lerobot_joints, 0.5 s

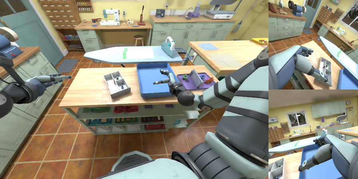R joints 150 32 -26 142 -70 49 -23, 492 -259 1046, 72 58 -38, 68 -68 27, 81, tips 13 -10 103, 18 89 104, 3 90 105, -11 90 102. L joints 157 66 66 137 65 10 66, 469 195 1163, 59 -73 -33, -66 -68 33, 81, tips 13 10 103, 18 -89 104, 3 -89 105, -11 -90 102. Torso joints 675. Base. Head -14 49. Camera 129 -19 1405, 63 -16 -76, -24 -97 0
{"right_j1.pos": 150.4, "right_j2.pos": 32.2, "right_j3.pos": -26.2, "right_j4.pos": 142.4, "right_j5.pos": -70.5, "right_j6.pos": 48.7, "right_j7.pos": -22.7, "right_grip.pos": 100, "right_thumb_x.pos": 12.5, "right_thumb_y.pos": -10.3, "right_thumb_z.pos": 103.3, "right_index_x.pos": 17.8, "right_index_y.pos": 89.0, "right_index_z.pos": 104.3, "right_middle_x.pos": 3.3, "right_middle_y.pos": 89.6, "right_middle_z.pos": 105.3, "right_ring_x.pos": -10.6, "right_ring_y.pos": 89.9, "right_ring_z.pos": 102.2, "left_j1.pos": 156.7, "left_j2.pos": 65.6, "left_j3.pos": 65.6, "left_j4.pos": 137.1, "left_j5.pos": 64.8, "left_j6.pos": 9.5, "left_j7.pos": 65.9, "left_grip.pos": 100, "left_thumb_x.pos": 12.6, "left_thumb_y.pos": 10.3, "left_thumb_z.pos": 103.3, "left_index_x.pos": 17.7, "left_index_y.pos": -89.0, "left_index_z.pos": 104.3, "left_middle_x.pos": 3.4, "left_middle_y.pos": -89.5, "left_middle_z.pos": 105.3, "left_ring_x.pos": -10.6, "left_ring_y.pos": -90.1, "left_ring_z.pos": 102.1, "t1.pos": 674.5, "forward.pos": 0.0, "left.pos": 0.0, "turn_left.pos": 0.0, "pan.pos": -14.0, "tilt.pos": 49.1}

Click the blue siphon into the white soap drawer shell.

{"right_j1.pos": 150.2, "right_j2.pos": 32.3, "right_j3.pos": -26.5, "right_j4.pos": 141.9, "right_j5.pos": -70.4, "right_j6.pos": 48.2, "right_j7.pos": -22.2, "right_grip.pos": 100, "right_thumb_x.pos": 12.5, "right_thumb_y.pos": -10.3, "right_thumb_z.pos": 103.3, "right_index_x.pos": 17.8, "right_index_y.pos": 89.0, "right_index_z.pos": 104.3, "right_middle_x.pos": 3.3, "right_middle_y.pos": 89.6, "right_middle_z.pos": 105.3, "right_ring_x.pos": -10.6, "right_ring_y.pos": 89.9, "right_ring_z.pos": 102.2, "left_j1.pos": 156.5, "left_j2.pos": 64.7, "left_j3.pos": 65.6, "left_j4.pos": 136.9, "left_j5.pos": 64.7, "left_j6.pos": 9.7, "left_j7.pos": 66.4, "left_grip.pos": 100, "left_thumb_x.pos": 12.6, "left_thumb_y.pos": 10.3, "left_thumb_z.pos": 103.3, "left_index_x.pos": 17.7, "left_index_y.pos": -89.0, "left_index_z.pos": 104.3, "left_middle_x.pos": 3.4, "left_middle_y.pos": -89.5, "left_middle_z.pos": 105.3, "left_ring_x.pos": -10.6, "left_ring_y.pos": -90.1, "left_ring_z.pos": 102.1, "t1.pos": 674.5, "forward.pos": 20.8, "left.pos": -43.9, "turn_left.pos": -3.6, "pan.pos": -13.9, "tilt.pos": 49.0}
